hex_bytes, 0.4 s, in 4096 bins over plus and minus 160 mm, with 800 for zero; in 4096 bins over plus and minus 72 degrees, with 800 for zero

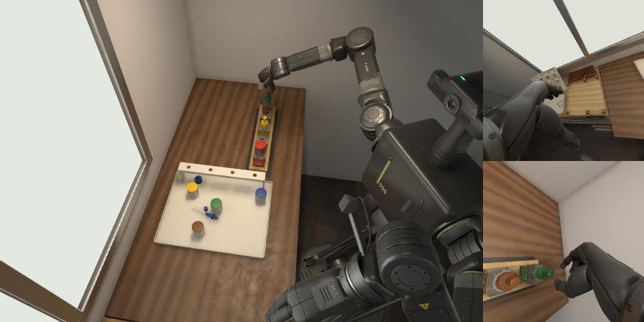R 128 976 1188, 27 94 21, -66 3 75, 14, tips 15 26 124, 16 67 126, 6 43 73, -10 40 65, -22 40 58. L 105 594 140, 0 100 0, 96 0 28, 96, tips 15 12 123, 21 -106 124, 4 -106 125, -13 -107 122, -28 -104 102. Base. Camera 1154, 0 79 61, 100 0 0

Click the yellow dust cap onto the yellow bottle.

7EA8007CF800800800DBE8008008008008008008017FB8128008008008087F58157FC802800800800800000800800800800800800800800800800800800800800800800800800
